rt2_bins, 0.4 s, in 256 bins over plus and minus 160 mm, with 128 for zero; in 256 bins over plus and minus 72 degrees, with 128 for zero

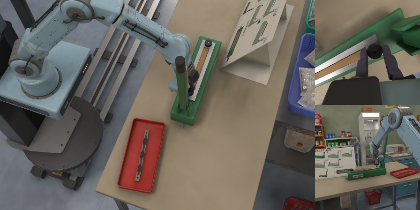R 663 84 109, 33 -10 -94, -31 -95 0, 27. Base. Camera 823 -599 1329, -18 42 -89, 94 34 -3

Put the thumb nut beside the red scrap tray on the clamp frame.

0 128 128 121 128 128 128 180 128 128 128
